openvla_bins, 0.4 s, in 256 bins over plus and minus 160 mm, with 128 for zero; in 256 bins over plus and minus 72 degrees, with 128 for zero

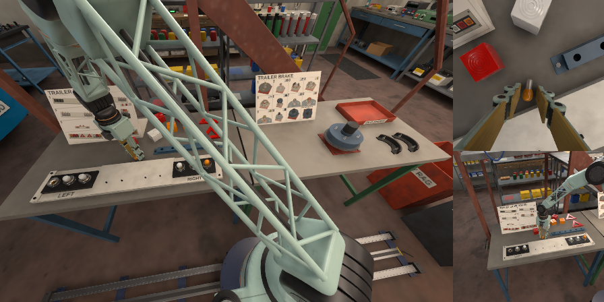R -489 17 820, 0 64 77, 91 31 -26, 38. Base. Camera 675, 0 -64 -77

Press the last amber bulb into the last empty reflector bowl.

129 130 130 128 128 128 26 128 128 128
